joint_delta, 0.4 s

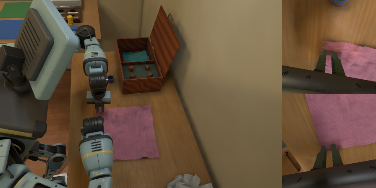R joints 121 37 -90 131 -92 90 9, 373 -120 40, -1 -1 -100, 100 -10 -1, 15. L joints 126 36 -96 125 90 -85 -7, 401 120 40, -1 0 -100, 99 -11 -1, 15. Torso joints 310. Base. Camera 413 -596 959, 18 64 -74, 98 -19 7

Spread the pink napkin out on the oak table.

R480501466496458475498500 L471503480499459517500500 B500500500
